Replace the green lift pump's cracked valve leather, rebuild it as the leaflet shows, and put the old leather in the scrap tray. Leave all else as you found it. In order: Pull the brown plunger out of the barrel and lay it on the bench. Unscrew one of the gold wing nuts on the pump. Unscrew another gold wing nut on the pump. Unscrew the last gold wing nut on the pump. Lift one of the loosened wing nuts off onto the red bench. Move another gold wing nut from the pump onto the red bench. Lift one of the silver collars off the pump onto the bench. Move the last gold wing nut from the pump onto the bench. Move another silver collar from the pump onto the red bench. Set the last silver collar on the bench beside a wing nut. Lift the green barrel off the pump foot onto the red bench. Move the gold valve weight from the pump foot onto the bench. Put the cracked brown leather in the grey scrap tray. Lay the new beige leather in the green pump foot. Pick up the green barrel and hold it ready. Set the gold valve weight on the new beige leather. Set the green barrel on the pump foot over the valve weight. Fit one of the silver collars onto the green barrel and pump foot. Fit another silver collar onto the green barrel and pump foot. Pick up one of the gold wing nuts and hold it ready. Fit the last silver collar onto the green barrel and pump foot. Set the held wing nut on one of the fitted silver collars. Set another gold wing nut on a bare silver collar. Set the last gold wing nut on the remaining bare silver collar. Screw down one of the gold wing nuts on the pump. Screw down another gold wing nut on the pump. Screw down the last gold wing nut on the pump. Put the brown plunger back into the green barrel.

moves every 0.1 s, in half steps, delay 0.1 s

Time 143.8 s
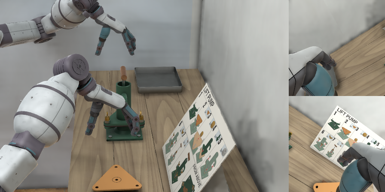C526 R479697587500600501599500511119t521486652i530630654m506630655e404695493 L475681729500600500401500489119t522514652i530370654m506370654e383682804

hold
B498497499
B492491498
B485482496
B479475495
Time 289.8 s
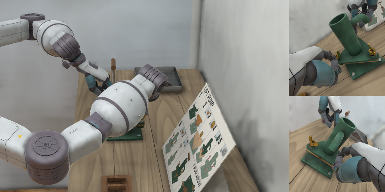C526 R503718638500600500490500600000t544596617i540634650m507550580e440686529 L460717686500600500401500489000t544404617i540364650m507450580e377673785

R539502520i500503499e515490537 L530502520
R546502503 L539502506
R546500485 L546502494i499497499
R535502466 L540502473
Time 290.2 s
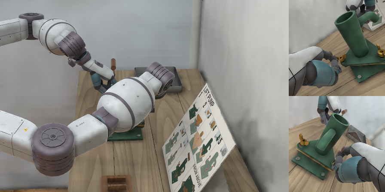C526 R511718641500600500490500599000t544596617i541638649m507550580e443684535 L466717689500600500401500489000t544404617i540367651m507450580e379673783

R519502453i498499501 L528500458
R496502449i498498501 L506500452i501497499e541500476
R477500457i498496502 L486498453
R462500472 L466498465i502499499
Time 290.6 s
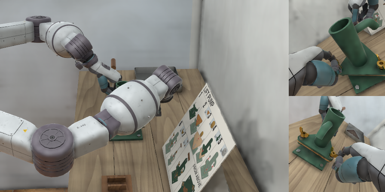C526 R513718633500600500491500600000t544596617i539640648m507550580e440685529 L471717682500600500401500489000t544404617i539362649m507450580e388674778

R453498490i501496501e483502462 L456500480
R454500513e491500478 L453500501i502502501
R461500530 L456500521
R479500543i502501500 L471502537
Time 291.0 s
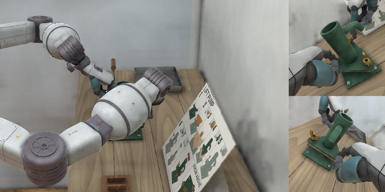C526 R505718631500600500491500600000t544596617i538633650m507550580e438685524 L462717678500600500401500489000t544404617i542360648m507450580e384674780

R498498548i502502499 L489502546i499504502
R518500545i502504499 L510500547i498504501
R534502535i502505498 L528500543i497503501
R544502515 L543502526i496501500e504490497
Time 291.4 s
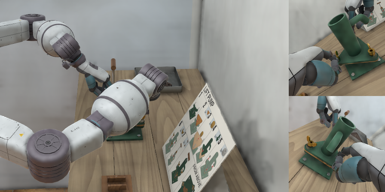C526 R505718640500600499490501600000t544596617i541633651m507550580e441685532 L461717687500600500401500490000t544404617i542366650m507450580e377673785

R546502496i499504499 L548502506
R542500474i498502499 L546500485i498497499
R529502461e497492487 L535502466
R509500451i497499501 L516502454i501496499
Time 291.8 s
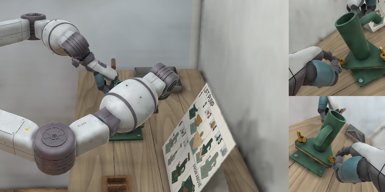C526 R513718639500600500490500599000t544596617i542640648m507550580e443684534 L469717687500600500401500489000t544404617i538367651m507450580e383673781

R488500452i498497501 L497500452i502496499
R469502463i498496502 L477498457i503497499
R457500479i500495502 L461498470i503499499
R453498501i501495502 L454500489i503501500
